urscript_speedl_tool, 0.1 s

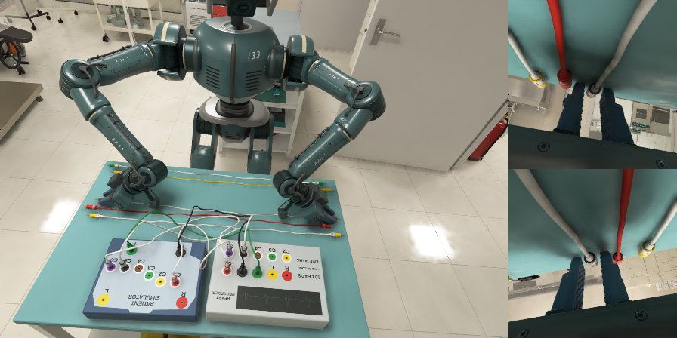R -384 692 528, -77 63 4, -4 1 -100, 19. L 297 693 503, 77 63 -3, 4 0 100, 19. Base. Camera 708, 6 71 70, 100 -9 0

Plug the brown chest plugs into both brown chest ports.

speedl(in_tool([0.000, 0.000, 0.000, 0.00, 0.00, 0.00]), a=5) # right
rq_move(254) # right
speedl(in_tool([0.000, 0.000, 0.000, 0.00, 0.00, 0.00]), a=5) # left
rq_move(250) # left
set_base([0.000, 0.000, 0.00])
